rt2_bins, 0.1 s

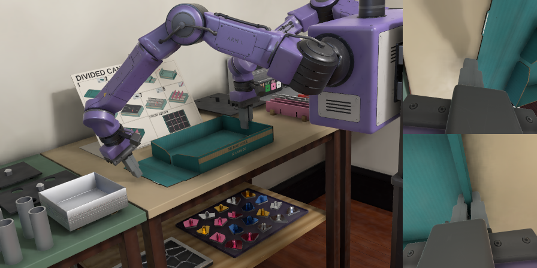R 497 -26 841, 0 0 -100, -6 -100 0, 9. L 527 427 827, -3 -39 -92, -7 -92 39, 0. Base. Camera -491 1124 1335, 69 -65 -32, -71 -70 -9

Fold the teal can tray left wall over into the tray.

0 128 128 128 128 128 128 235 128 128 127 128 127 128 255 128 128 128
